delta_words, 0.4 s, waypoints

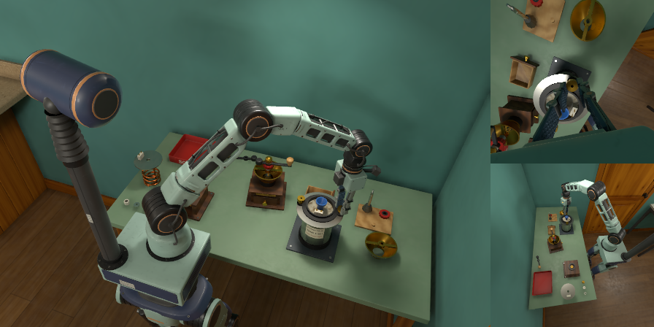R 341 1060 923, -1 100 -1, 31 0 -95, 24. Base. Camera 1274, 0 68 73, 100 -1 0

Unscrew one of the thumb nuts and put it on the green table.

R away 2 tipaway 1 ccw 49 close 7 B500499500
